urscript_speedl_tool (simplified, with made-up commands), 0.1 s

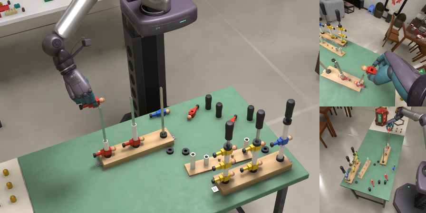R -275 1134 1262, 28 95 13, 41 0 -91, 7, tips 15 32 124, 15 63 125, 7 45 63, -10 42 56, -22 42 51. Base. Camera 1464, -3 68 73, 100 4 0

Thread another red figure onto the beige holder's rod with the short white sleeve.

speedl(in_tool([0.010, -0.012, 0.043, 0.00, 0.00, 0.00]), a=5)
rq_move(255)
set_thumb([0.000, 0.000, 0.000])
set_index([0.000, 0.000, 0.000])
set_middle([0.000, 0.000, 0.000])
set_ring([0.000, 0.000, 0.000])
set_little([0.000, 0.000, 0.000])
set_base([0.000, 0.000, 0.00])
